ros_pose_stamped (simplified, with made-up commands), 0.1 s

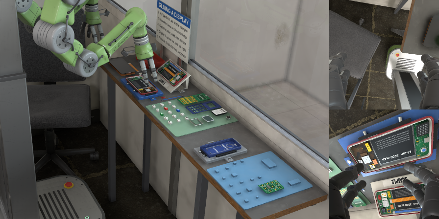R 447 -90 63, 21 -10 -97, 30 95 -4, 71, tips 19 -44 146, 18 44 147, -18 44 146, -18 -44 146. L 352 314 78, 0 0 -100, 12 -99 0, 126, tips 18 74 147, 18 -74 147, -18 -74 147, -18 74 147. Base. Camera -406 -1742 961, 43 76 -49, 88 -47 5
right_pose: {position: {x: 0.4470, y: -0.0901, z: 0.0630}, orientation: {x: 0.151, y: 0.982, z: -0.036, w: 0.111}}
right_gripper: {position: 0.0712}
right_thumb: {thumb_x: 0.0187, thumb_y: -0.0435, thumb_z: 0.1465}
right_index: {index_x: 0.0184, index_y: 0.0436, index_z: 0.1467}
right_middle: {middle_x: -0.0184, middle_y: 0.0440, middle_z: 0.1463}
right_ring: {ring_x: -0.0184, ring_y: -0.0437, ring_z: 0.1464}
left_pose: {position: {x: 0.3521, y: 0.3143, z: 0.0783}, orientation: {x: 0.998, y: 0.058, z: 0.000, w: 0.001}}
left_gripper: {position: 0.1261}
left_thumb: {thumb_x: 0.0184, thumb_y: 0.0740, thumb_z: 0.1466}
left_index: {index_x: 0.0184, index_y: -0.0741, index_z: 0.1465}
left_middle: {middle_x: -0.0184, middle_y: -0.0741, middle_z: 0.1465}
left_ring: {ring_x: -0.0184, ring_y: 0.0741, ring_z: 0.1465}
base: {forward: 0.0000, left: 0.0000, turn_left: 0.000}

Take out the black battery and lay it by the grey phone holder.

right_pose: {position: {x: 0.4411, y: -0.0759, z: 0.0613}, orientation: {x: 0.079, y: 0.992, z: -0.018, w: 0.100}}
right_gripper: {position: 0.0713}
right_thumb: {thumb_x: 0.0187, thumb_y: -0.0438, thumb_z: 0.1465}
right_index: {index_x: 0.0184, index_y: 0.0433, index_z: 0.1469}
right_middle: {middle_x: -0.0184, middle_y: 0.0446, middle_z: 0.1463}
right_ring: {ring_x: -0.0184, ring_y: -0.0445, ring_z: 0.1465}
left_pose: {position: {x: 0.3522, y: 0.3142, z: 0.0783}, orientation: {x: 0.998, y: 0.058, z: 0.001, w: 0.001}}
